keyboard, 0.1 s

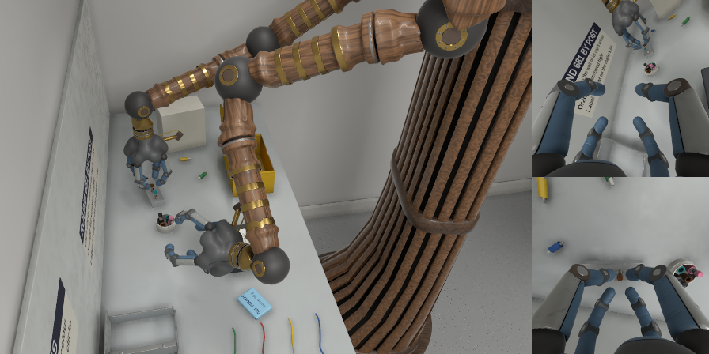R -325 1025 1154, 1 100 -1, -30 0 -95, 34, tips 0 -27 179, 27 0 179, 0 27 179, -28 0 179. L -156 901 798, -73 37 58, 63 4 77, 79, tips 0 50 179, 50 0 179, 0 -49 179, -50 0 179. Base. Camera 1100, 3 65 76, 100 -5 0

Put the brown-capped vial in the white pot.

R> f8 x8 thumb 0 3 0 index -3 0 0 middle 0 -2 0 ring 3 0 0
